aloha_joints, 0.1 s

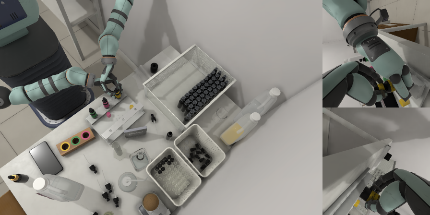R joints 54 0 -66 76 -17 -43 2, 518 207 46, 95 7 -30, -7 100 0, 17, tips 12 21 105, 20 51 105, 7 50 105. L joints 50 77 -64 123 19 -27 7, 516 201 86, 78 7 -62, -9 100 1, 13, tips 15 -26 104, 20 -50 105, 5 -51 106. Torso joints 186. Base. Camera 917 9 928, -23 32 -92, 66 74 9
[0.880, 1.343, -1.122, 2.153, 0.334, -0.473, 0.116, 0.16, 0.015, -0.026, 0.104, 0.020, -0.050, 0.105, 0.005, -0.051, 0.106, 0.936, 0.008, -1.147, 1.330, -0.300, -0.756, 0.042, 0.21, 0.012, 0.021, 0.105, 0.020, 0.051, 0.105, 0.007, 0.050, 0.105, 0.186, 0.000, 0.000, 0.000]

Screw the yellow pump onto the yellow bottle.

[0.912, 1.358, -1.158, 2.138, 0.343, -0.402, 0.069, 0.00, 0.015, -0.053, 0.092, 0.018, -0.038, 0.100, 0.004, -0.036, 0.097, 0.939, 0.008, -1.149, 1.329, -0.295, -0.755, 0.039, 0.02, 0.013, 0.053, 0.092, 0.017, 0.037, 0.099, 0.005, 0.036, 0.098, 0.186, 0.000, 0.000, 0.000]
